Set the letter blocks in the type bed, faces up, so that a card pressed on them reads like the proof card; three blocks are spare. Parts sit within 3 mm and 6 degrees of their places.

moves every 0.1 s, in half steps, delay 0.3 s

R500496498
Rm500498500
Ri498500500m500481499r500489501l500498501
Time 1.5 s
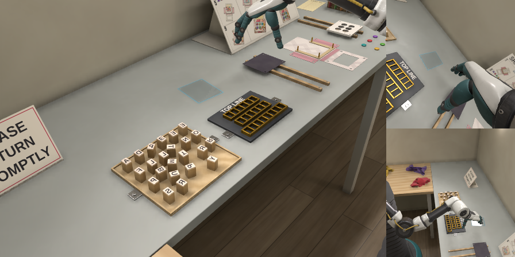C538 R536616499500600500408500539096t515488623i521606624m504606625r487607622l472604602e619587443

R502496496i496500500m500456485r500458494l502476507
Ri495500500m502445462r502437467l506446496
Rm502459456r503450448l507439468
Ri498500500m502483469l505462455
Rl501489465
Rm500499494l500500486
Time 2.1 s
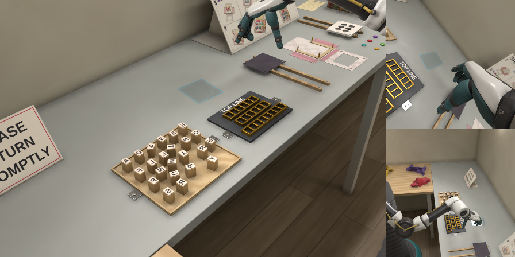C538 R536616499500600500408500539076t515488623i517605624m505552599r488550602l476562605e619587443

Rm500500496r500501495l501500495
R500490498l501501497
R500476498l500501497e500480502
R500456498r500500499l500501499e500462502
R500442498e500448502
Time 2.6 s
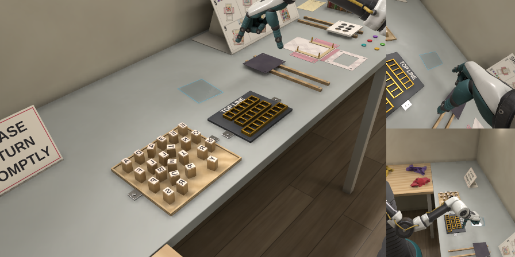C538 R536616499500600500408500539072t515488623i515605624m506543575r490540568l479538562e619587443

R502446496e500450500
R502454496e500454500
R500460496e500456498
R500472498e500462496
hold
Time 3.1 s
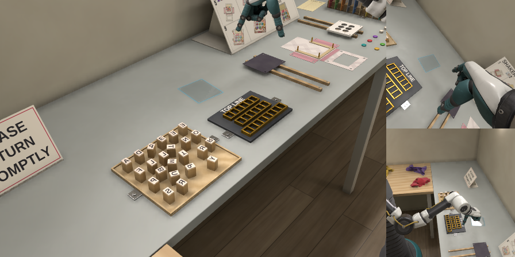C538 R536606499500600500408500539072t515488623i515605624m506544575r490540566l479539560e619577443

hold
hold
hold
hold
hold
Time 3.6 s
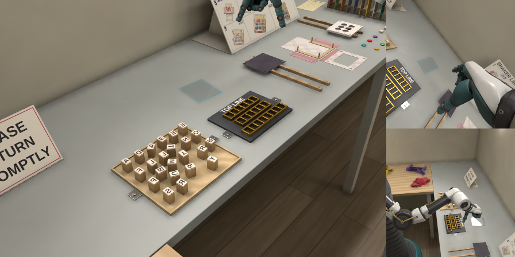C538 R536602499500600500408500539072t515488623i515606624m506544575r490540566l479539560e619573442

B499498505
B497494514
B495489526
B494485538
B492480548
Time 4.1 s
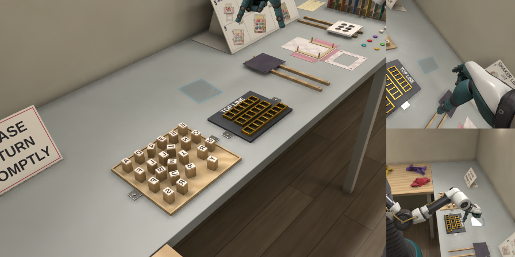C538 R534602498500600500407500537072t515488623i515606624m506544575r490540566l479539560e618573443

B491476557
R500496496 B489473565
B488470572
B488468577
B488466581
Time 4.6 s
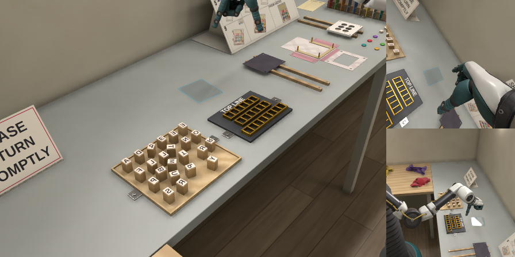C538 R515602490500600500402500520072t515488623i515606624m506544575r490540566l479539560e607573451

B487466582
B487465583
B488466581
B488467578
B488470572
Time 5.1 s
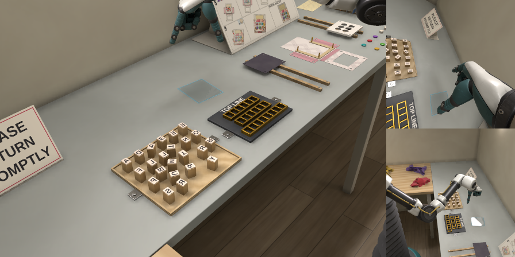C538 R488602469500600500400500491072t515488623i515606624m506544575r490540566l479539560e588573458

B489473566
B491476559
B492479550
B493484539
B495489528
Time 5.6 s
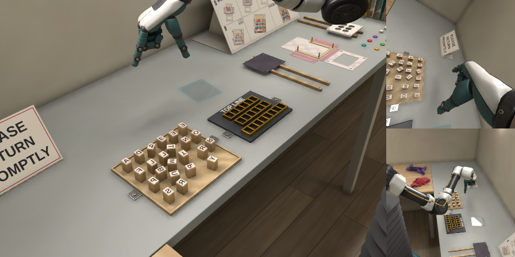C538 R471602445500600500406500466072t515488623i515606624m506544575r490540566l479539560e570573459

B497493516
hold
hold
hold
hold
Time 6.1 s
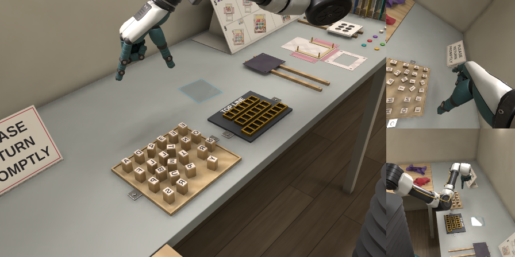C538 R466602436500600500409500458072t515488623i515606624m506544575r490540566l479539560e564573459

hold
R504496500500504500500
R510496499500512500500
R520496497500530500500
R528496496500548500500
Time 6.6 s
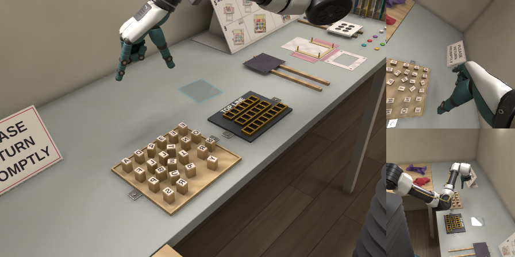C538 R466602436500600500409500459072t515488623i515606624m506544575r490540566l479539560e564573459

R536496496500566500500
R542496496500576500500
R544496496502578500500
R544498494502580500500
R544498494502580500500
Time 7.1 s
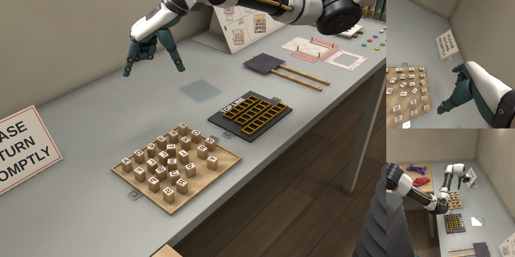C538 R473602436500600499400500500072t515488623i515606624m506544575r490540566l479539560e571580455

R542500494500580500500
R540506496500572498500
R534512498502564498500
R524514497502544498500
R514510497502524498500
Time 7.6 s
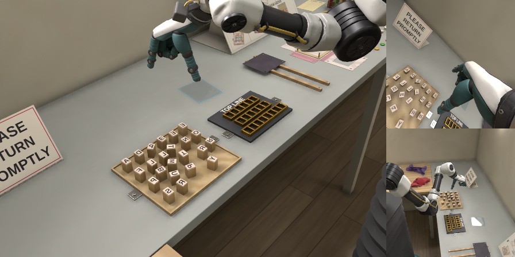C538 R483602435499600499421500562072t515488623i515606624m506544575r490540566l479539560e574586439

R508506498
hold
R502498500500500500500
hold
hold
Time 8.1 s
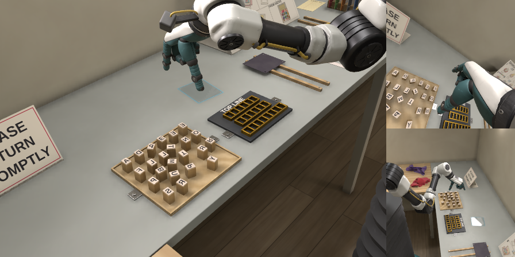C538 R486605435500600500436500577072t515488623i515606624m506544575r490540566l479539560e575587434

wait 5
R502516500t500510502i500490502
R500540504500498500500t500512501i500489501
R499572510500496500500t500513501i500486501
R497592518500494500500t500511500i500489500
R495606524500494500500t500511500i500488500
R495604522500494502500t500511500i500489500
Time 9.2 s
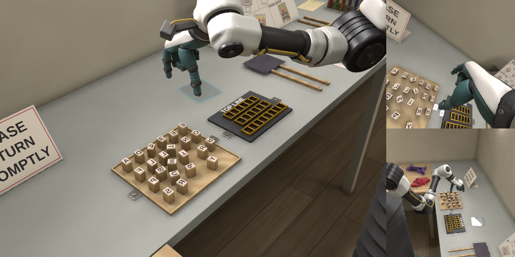C538 R485613436500600500435500576054t515500625i515593625m506544575r490540566l479539560e577588435

R497586516500494502500t500511500i500488500
R500560508t500510500i500488500
R500530502t500509500i500489500
Rt500509500i500495500
Rt500501499i500496499
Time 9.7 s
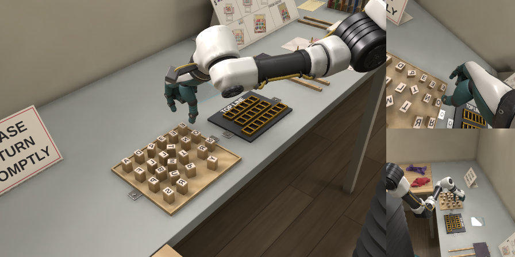C538 R484636441500600500432500573028t515516625i516574626m506544574r490540566l479539560e581590437

Rt501512497i501485496m500500498r500500498l500500498
Rt500503499i500497499m500500499r500500499l500500499
Rt501514497i501489497m500500498r500500498l500500498
Rt499498501i499507502m500500501r500500501l500500501
R504494498t500504500i500497500m501500500r499500500l501500500
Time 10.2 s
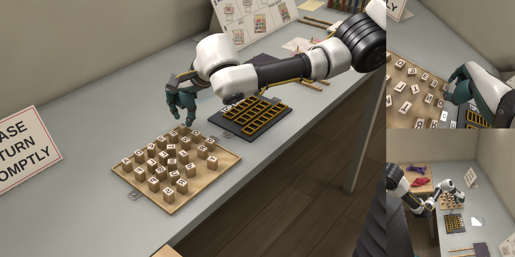C538 R484638441500600500432500573009t516528623i516560623m506543573r490540565l479539559e581590437

Rt499494502i499508502m500500502r500500501l500500501
Rr500500501
hold
hold
hold
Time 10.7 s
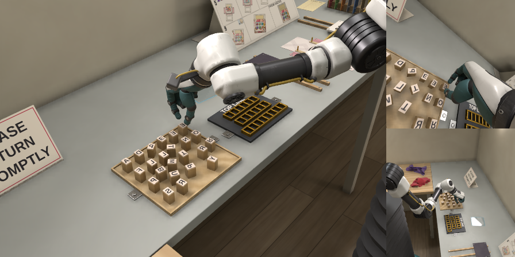C538 R484637441500600500432500573011t515528624i516565625m506543574r490540566l479539559e581590437

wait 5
R500506500
R500516500
R500524500
R502520500
R502514500
R502508498t500505500i500495500
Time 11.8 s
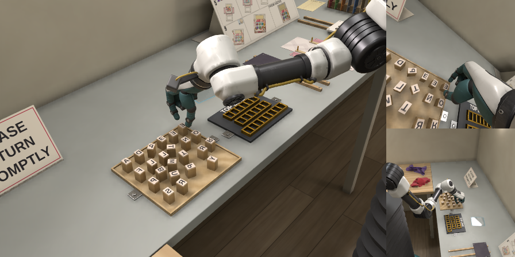C538 R484640441500600500432500573014t515527624i515567625m506544575r490540566l478539559e581590437

R502504498i500491500
Rt500505500i500496500
Rt501500500
R502496500t501505499i501496499m500500499r500500499
R502484500t501509497i501491497m500500497r500500497l501500498
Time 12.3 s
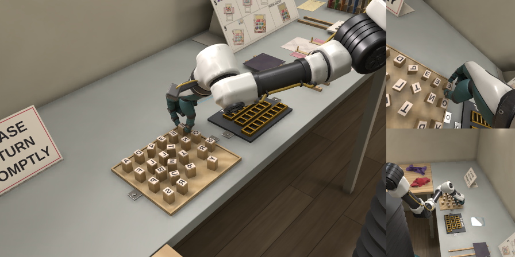C538 R484643441500600500432500573008t515530625i515562626m506543575r490540566l478539559e581590436

R502470500t501512496i502489496
R504452500m500500497r500500497l501501497
R510446505m500500497r500500497
R531454518500498500500m500500497r500500497l501500498
R556472535500496500500i501489497m500500497r500500497l500500498
R587488557500496500500
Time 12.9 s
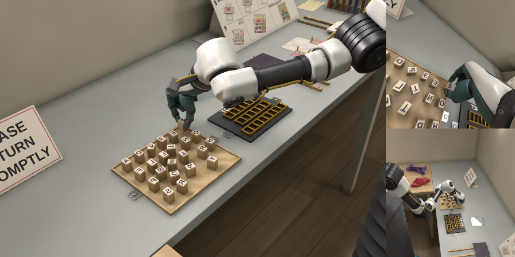C538 R484637441500600500432500573006t515531624i516561625m506544571r490540563l479540557e582590438

R610492572500496500500m500500497r500501497l500500498
R624496581500494500500
R626496581500494500500m500500497r500501498l500501498
R610498568
R587502553500496498500m500500497r499501498
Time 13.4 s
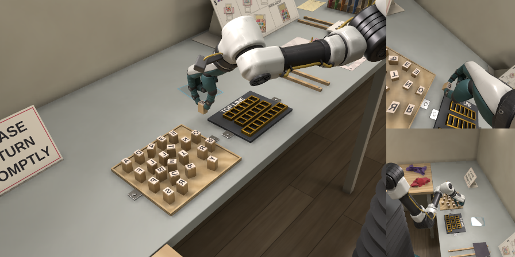C538 R502632453499600500430500571006t515531624i516561625m506544567r490541559l479540554e601589463

R552510531
R523518515m500501498r500501499l500501499
R506520502
R500518500
R500510498
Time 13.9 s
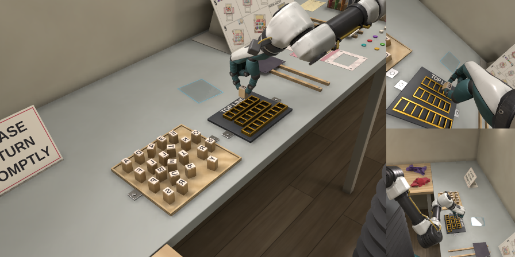C538 R524634468500600500427500568007t515531624i515561625m507544563r490542556l478541552e615575486

hold
hold
hold
hold
hold
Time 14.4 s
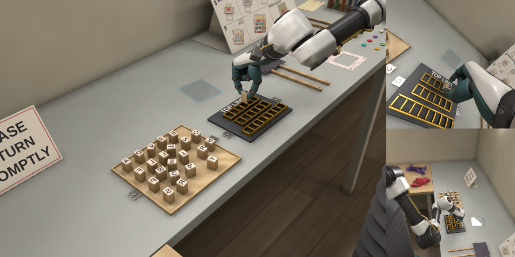C538 R525637468500600500427500568007t515531624i515561625m507545562r490542556l478542551e616577484

R498496496
R496498496
R496498496
hold
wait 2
Rt500510498r499501500
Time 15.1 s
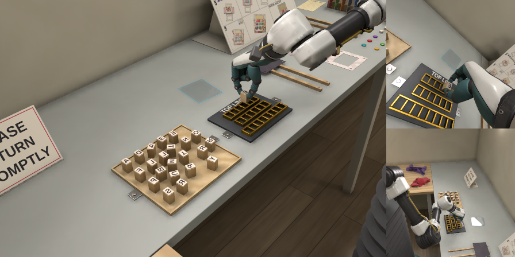C538 R524637468500600500427500568007t515531624i515561625m507545562r490542556l478542551e616577484

hold
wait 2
R498504498
R498510498
R498514498
R500514498
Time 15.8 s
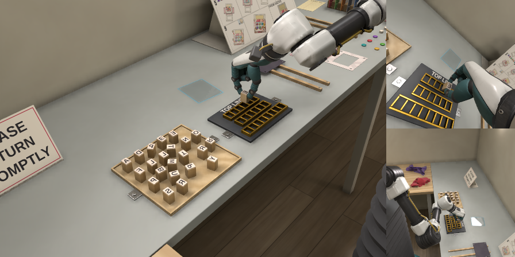C538 R524637468500600500427500568007t515531624i516561625m507545562r490543556l478542551e616577484

R500512498
R500510498
hold
hold
hold
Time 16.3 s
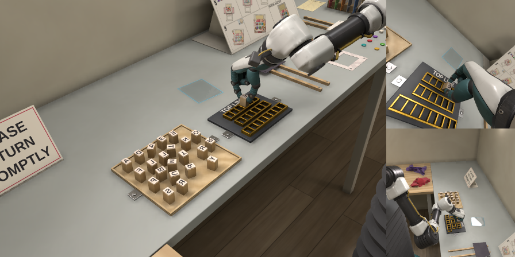C538 R524641468500600500427500568007t515531624i516561625m507545562r490543556l478542551e617579481

R500502498
R500506498t500509498i501492498
R500506498t500503499i500497499
R498504498t500499500i500501500
Rt500497500i500503500
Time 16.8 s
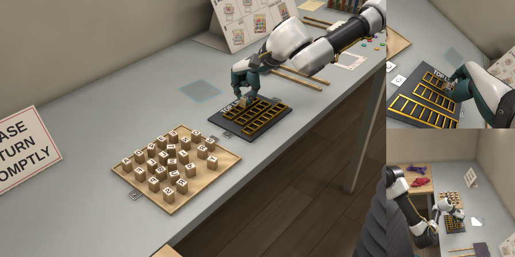C538 R524642468500600500427500568007t515531624i516561625m507545562r490543556l478542551e617580480

R500498498t500497500i500503500
R500488498
R500480498m500500502r500499502l500499501
R498472498i500501500m500499507r500500504l500500503
R496466492t501499500i500502500m500499508r500499504l500499504
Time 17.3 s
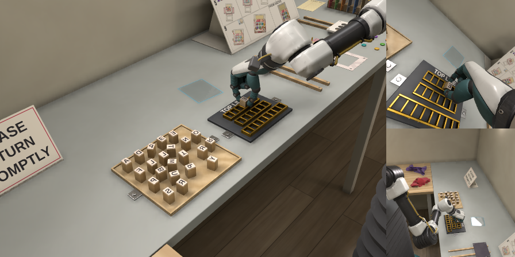C538 R524643468500600500427500568012t514528624i515564625m507545562r490543556l478542551e617580480

R487468475m500499504l501497504
R476476455500502500500m500500502r501497504l501498504
R460488428m500500502r500498504l501499504
R447494405m500501503r500499504
R438496388m500500502
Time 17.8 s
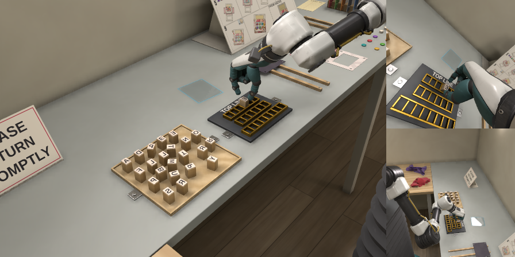C538 R523637465500600500427500568014t515527624i515567625m507544569r490542561l478539556e615581479

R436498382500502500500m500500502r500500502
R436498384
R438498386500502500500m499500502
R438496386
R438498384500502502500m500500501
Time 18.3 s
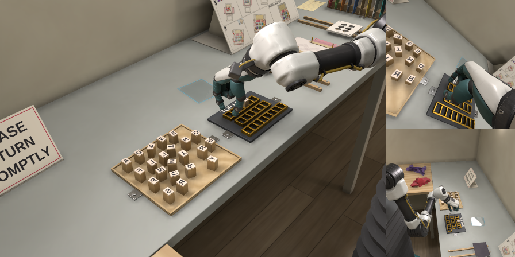C538 R509636441500600500428500570014t515527624i515567625m507544573r490540566l479539559e603596443

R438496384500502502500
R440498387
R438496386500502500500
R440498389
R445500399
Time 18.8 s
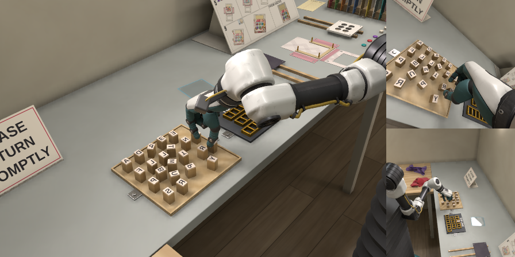C538 R494636413500600500429500571014t515527624i515567625m506543574r490540566l479539559e587592415

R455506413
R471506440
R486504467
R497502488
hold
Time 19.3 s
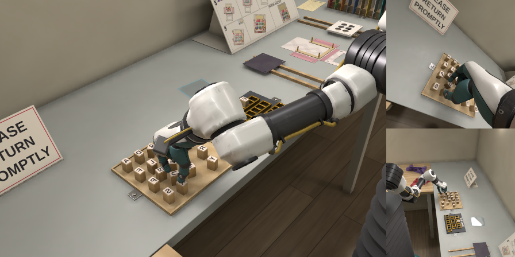C538 R480637389501600500430500571014t515527624i515567625m507543574r490540566l479539559e572578398

hold
hold
hold
hold
R506498500
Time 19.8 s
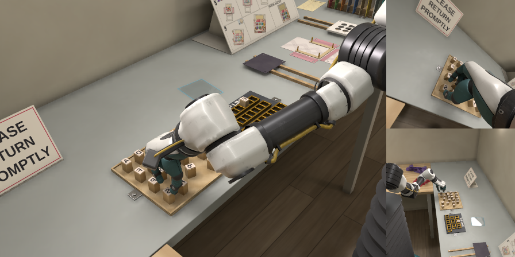C538 R478638386500600500430500571014t515527624i515567625m507543574r490540566l479539559e571577397

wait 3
R502506500500502500500
R502516500
R502520500500502502500
R502516500500502502500
R502512500
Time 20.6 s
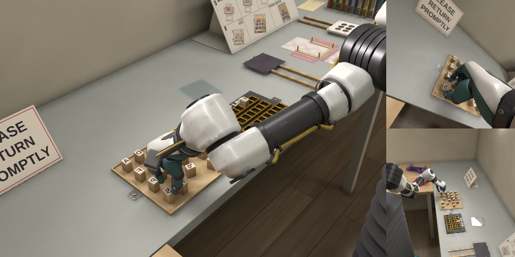C538 R479639386500600500430500572014t515527624i515567625m507543574r490540566l479539559e570577397

R502506500t500505500i500495500
R502502500
R502500500i500495500
Rt499504500i500495500
Rt500503499i500497499
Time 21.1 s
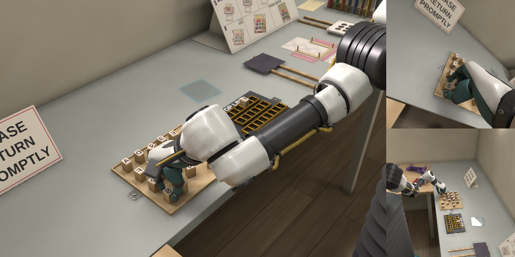C538 R479643386500600500431500572011t515529624i515565625m507543574r490540566l479539559e570576397

R504484500t501507498i501493498m500500498r500501498l500500499
R504468500t502511496i502489496m500500497r500500497l501500497
R504452500t501511497m500500497r500500497
R504446508t501511497i502488496m500500497r500500497l501501497
R506456534m500500497r500500497
